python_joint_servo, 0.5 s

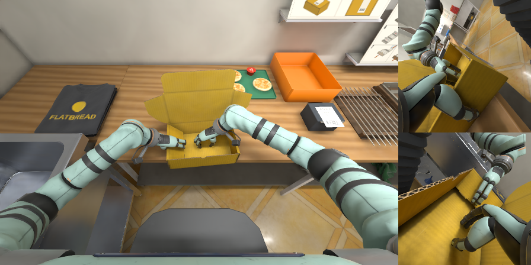R joints 45 29 -53 84 96 -71 -28, 435 -28 835, 1 1 -100, -4 100 1, 32, tips 13 17 105, 18 62 106, 4 62 105. L joints 23 37 -35 108 78 -68 -28, 415 104 855, 26 -4 -96, -10 99 -7, 55, tips 13 -11 105, 18 -80 106, 4 -78 105. Torso joints 308. Base. Head 0 52. Camera 96 0 1426, 57 0 -82, 0 -100 0
right.servo_j([0.787, 0.510, -0.917, 1.462, 1.678, -1.238, -0.497])
right.gripper.move(0.032)
right.move_thumb(0.013, 0.017, 0.105)
right.move_index(0.018, 0.062, 0.106)
right.move_middle(0.004, 0.062, 0.105)
left.servo_j([0.402, 0.652, -0.613, 1.878, 1.356, -1.195, -0.486])
left.gripper.move(0.055)
left.move_thumb(0.013, -0.011, 0.105)
left.move_index(0.018, -0.080, 0.106)
left.move_middle(0.004, -0.078, 0.105)
torso.move(0.308)
base.move(0.000, 0.000, 0.000)
head.move(-0.002, 0.906)

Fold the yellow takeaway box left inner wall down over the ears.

right.servo_j([0.786, 0.513, -0.918, 1.471, 1.676, -1.238, -0.492])
right.gripper.move(0.038)
right.move_thumb(0.012, 0.014, 0.105)
right.move_index(0.018, 0.064, 0.106)
left.servo_j([0.401, 0.655, -0.613, 1.884, 1.355, -1.198, -0.481])
left.gripper.move(0.034)
left.move_thumb(0.013, -0.017, 0.104)
left.move_index(0.018, -0.072, 0.106)
left.move_middle(0.004, -0.074, 0.105)
